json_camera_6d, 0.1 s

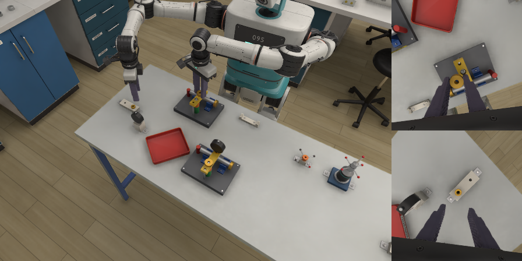R -265 -166 1159, -3 58 81, -6 -81 58, 51. L 19 -161 1096, 1 58 82, -67 -60 43, 29. Base. Camera 959, 0 -58 -82
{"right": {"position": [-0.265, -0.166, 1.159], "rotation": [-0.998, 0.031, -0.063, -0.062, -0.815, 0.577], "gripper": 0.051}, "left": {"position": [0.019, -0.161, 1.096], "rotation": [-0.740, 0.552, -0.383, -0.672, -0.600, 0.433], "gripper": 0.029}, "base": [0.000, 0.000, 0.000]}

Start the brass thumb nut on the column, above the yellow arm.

{"right": {"position": [-0.288, -0.152, 1.178], "rotation": [-1.000, -0.025, 0.009, 0.025, -0.816, 0.578], "gripper": 0.051}, "left": {"position": [0.004, -0.159, 1.112], "rotation": [-0.740, 0.548, -0.389, -0.673, -0.603, 0.429], "gripper": 0.000}, "base": [0.000, 0.000, 0.000]}
